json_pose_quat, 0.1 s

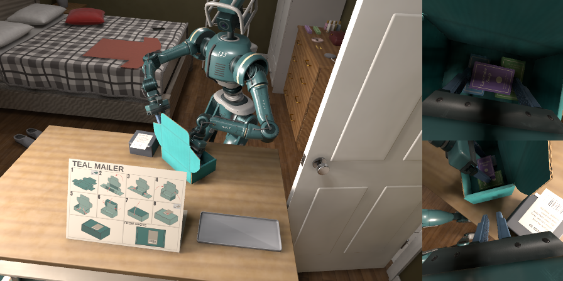R 470 79 124, -6 52 -85, 99 10 0, 18. L 449 271 36, 43 4 -90, 10 -99 0, 91. Base. Camera 1018 1156 973, -49 -62 -61, -81 58 7
{"right": {"position": [0.470, 0.079, 0.124], "rotation": [0.203, -0.644, -0.715, -0.182], "gripper": 0.018}, "left": {"position": [0.449, 0.271, 0.036], "rotation": [0.011, -0.974, -0.051, -0.221], "gripper": 0.091}, "base": [0.000, 0.000, 0.000]}

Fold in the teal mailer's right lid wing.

{"right": {"position": [0.478, 0.080, 0.124], "rotation": [0.204, -0.643, -0.715, -0.185], "gripper": 0.000}, "left": {"position": [0.449, 0.271, 0.058], "rotation": [0.011, -0.974, -0.051, -0.220], "gripper": 0.099}}
